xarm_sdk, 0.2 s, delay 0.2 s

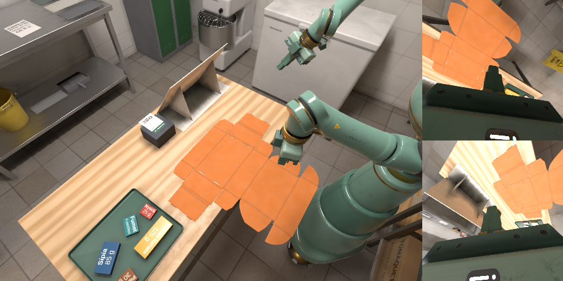R 530 -194 356, 49 4 -87, -66 67 -34, 0. L 473 218 329, 1 0 -100, 0 100 0, 0. Base. Camera 575 612 911, 17 -56 -81, -96 -28 0
right.set_servo_cartesian([529.8, -194.1, 355.5, -158.4, 20.9, -127.5])
right.set_gripper_position(0)
left.set_servo_cartesian([473.2, 217.5, 328.8, 179.9, 0.4, 180.0])
left.set_gripper_position(0)
base.move(0.0, 0.0, 0.0)

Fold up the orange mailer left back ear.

right.set_servo_cartesian([497.2, -214.9, 331.9, -174.4, 11.4, -160.3])
left.set_servo_cartesian([473.4, 217.6, 328.8, 179.9, 0.4, 180.0])
